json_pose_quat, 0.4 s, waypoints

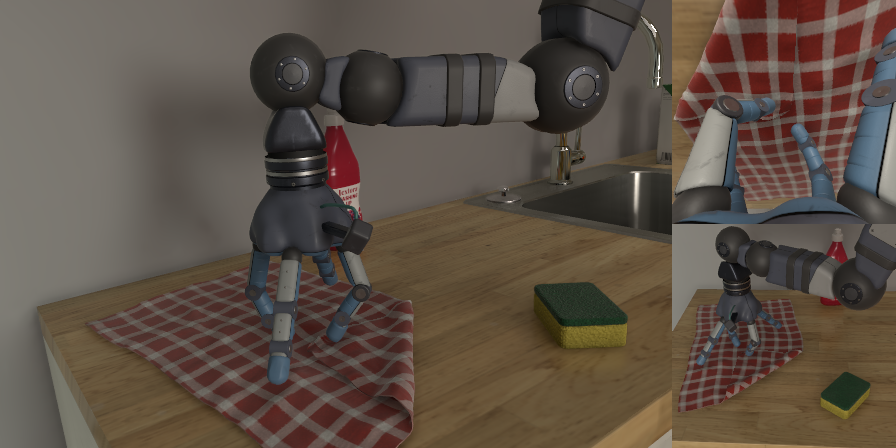R 343 -161 25, 0 0 -100, 69 -72 0, 33, tips 0 -25 146, 113 0 131, 0 24 147, -113 0 131. Base. Camera 619 301 276, -55 -80 -26, -81 58 -7
{"arm": {"position": [0.343, -0.161, 0.025], "rotation": [0.000, -0.927, -0.374, -0.003], "gripper": 0.033, "thumb": [0.000, -0.025, 0.146], "index": [0.113, 0.000, 0.131], "middle": [0.000, 0.024, 0.147], "ring": [-0.113, 0.000, 0.131]}, "base": [0.000, 0.000, 0.000]}

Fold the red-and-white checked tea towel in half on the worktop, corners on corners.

{"arm": {"position": [0.344, -0.161, 0.016], "gripper": 0.032, "thumb": [0.000, -0.024, 0.146], "index": [0.115, 0.000, 0.129], "ring": [-0.115, 0.000, 0.129]}}
